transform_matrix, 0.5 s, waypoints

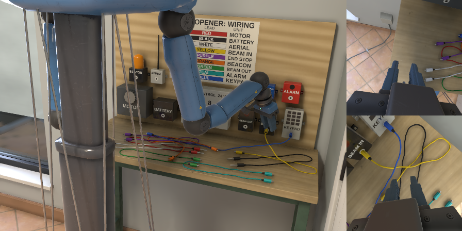R 476 -504 160, 32 -25 -91, -63 -78 0, 27. L 366 312 185, 39 0 -92, 0 -100 0, 26. Base. Camera -987 -596 699, 89 32 -34, 35 -94 3
right matrix: 0.712 -0.627 0.318 0.476 -0.573 -0.779 -0.254 -0.504 0.406 -0.001 -0.914 0.160; gripper: 0.027
left matrix: 0.922 0.003 0.387 0.366 0.004 -1.000 -0.002 0.312 0.387 0.003 -0.922 0.185; gripper: 0.026
base: 0.000 0.000 0.000

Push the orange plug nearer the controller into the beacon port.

right matrix: 0.223 -0.970 0.093 0.472 -0.892 -0.242 -0.382 -0.386 0.393 0.003 -0.920 0.156
left matrix: 0.922 0.002 0.387 0.366 0.004 -1.000 -0.003 0.312 0.387 0.004 -0.922 0.185
